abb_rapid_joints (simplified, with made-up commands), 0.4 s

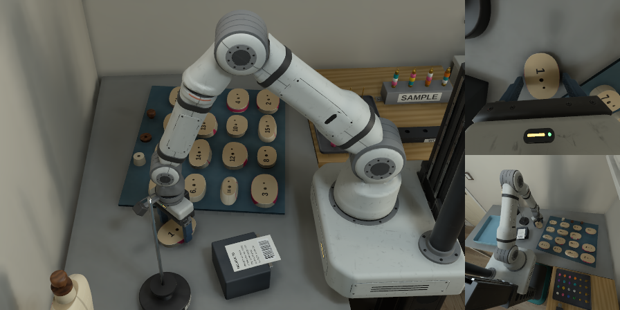R joints 3 42 117 -2 22 135, 519 -28 25, -2 -1 -100, 69 -72 -1, 82. Torso joints 538. Base. Camera 404 871 1153, -2 -72 -70, -100 4 0
MoveAbsJ [3.0,42.1,116.8,-2.3,22.4,135.2], v10, fine, tool0;
g_MoveTo 81.7;
Set_torso [538.1];
Set_base [0.0,0.0,0.0];

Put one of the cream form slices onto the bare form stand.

MoveAbsJ [8.4,40.4,123.0,44.2,13.6,85.0], v500, fine, tool0;
